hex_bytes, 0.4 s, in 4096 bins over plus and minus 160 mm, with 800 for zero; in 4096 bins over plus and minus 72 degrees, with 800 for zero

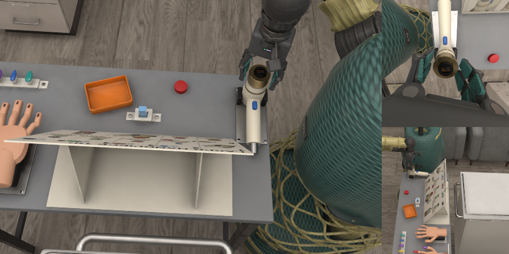R 191 717 512, 0 100 -1, -94 0 35, 60. Camera 844, 4 89 45, 100 -4 0

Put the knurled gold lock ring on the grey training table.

7F98048027FC7FBD1175F
